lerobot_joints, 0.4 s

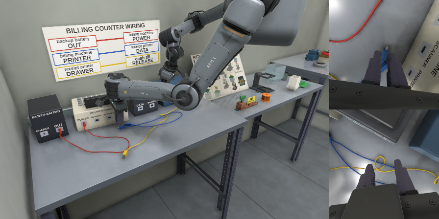R joints 66 21 -93 105 -82 -42 172, 419 -52 141, 30 0 -95, 0 -100 0, 40. L joints 24 2 0 69 -59 -81 -68, 556 172 59, 13 -10 -99, 78 -60 16, 16. Torso joints 587. Base. Camera 43 886 560, 32 -82 -46, -93 -36 -1
{"right_j1.pos": 66.4, "right_j2.pos": 21.1, "right_j3.pos": -92.8, "right_j4.pos": 105.3, "right_j5.pos": -81.8, "right_j6.pos": -41.7, "right_j7.pos": 172.1, "right_grip.pos": 42, "left_j1.pos": 23.7, "left_j2.pos": 1.9, "left_j3.pos": -0.5, "left_j4.pos": 69.0, "left_j5.pos": -59.3, "left_j6.pos": -81.2, "left_j7.pos": -68.1, "left_grip.pos": 18, "t1.pos": 587.4, "forward.pos": 0.0, "left.pos": 0.0, "turn_left.pos": 0.0}

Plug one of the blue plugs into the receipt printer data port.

{"right_j1.pos": 66.3, "right_j2.pos": 21.1, "right_j3.pos": -92.8, "right_j4.pos": 105.3, "right_j5.pos": -81.8, "right_j6.pos": -41.7, "right_j7.pos": 172.1, "right_grip.pos": 42, "left_j1.pos": 24.2, "left_j2.pos": 2.0, "left_j3.pos": -1.7, "left_j4.pos": 68.1, "left_j5.pos": -59.0, "left_j6.pos": -80.4, "left_j7.pos": -68.8, "left_grip.pos": 18, "t1.pos": 587.5, "forward.pos": 0.0, "left.pos": 0.0, "turn_left.pos": 0.0}
